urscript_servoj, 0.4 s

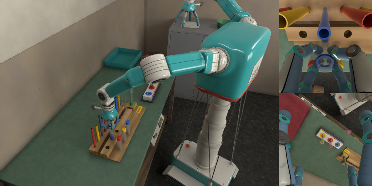R joints 113 51 -68 103 121 -101 -19, 359 -110 477, 0 0 -100, -19 98 0, 126, tips 0 -73 123, 72 0 123, 0 72 123, -72 0 123. L joints 80 96 -120 86 -67 51 -33, 345 631 133, -1 0 -100, 91 -42 -1, 13, tips 0 13 121, 14 0 121, 0 -13 121, -12 0 122. Torso joints 507. Base. Camera -255 1131 903, 51 -63 -59, -78 -63 -1
servoj([1.9647, 0.8842, -1.1783, 1.7983, 2.1196, -1.7570, -0.3355]) # right
rq_move(0) # right
set_thumb([0.000, -0.073, 0.123]) # right
set_index([0.072, 0.000, 0.123]) # right
set_middle([0.000, 0.072, 0.123]) # right
set_ring([-0.072, 0.000, 0.123]) # right
servoj([1.4001, 1.6835, -2.0879, 1.4970, -1.1624, 0.8836, -0.5707]) # left
rq_move(228) # left
set_thumb([0.000, 0.013, 0.121]) # left
set_index([0.014, 0.000, 0.121]) # left
set_middle([0.000, -0.013, 0.121]) # left
set_ring([-0.012, 0.000, 0.122]) # left
set_torso([0.507])
set_base([0.000, 0.000, 0.0000])

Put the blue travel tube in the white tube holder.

servoj([1.9643, 0.8850, -1.1781, 1.7991, 2.1196, -1.7568, -0.3357]) # right
servoj([1.5502, 1.8151, -2.0000, 1.6200, -1.2615, 1.1061, -0.4746]) # left
rq_move(255) # left
set_thumb([0.000, -0.005, 0.110]) # left
set_index([-0.012, 0.000, 0.103]) # left
set_middle([0.000, 0.013, 0.102]) # left
set_ring([0.015, 0.000, 0.102]) # left
set_base([0.000, 0.000, -0.0005])
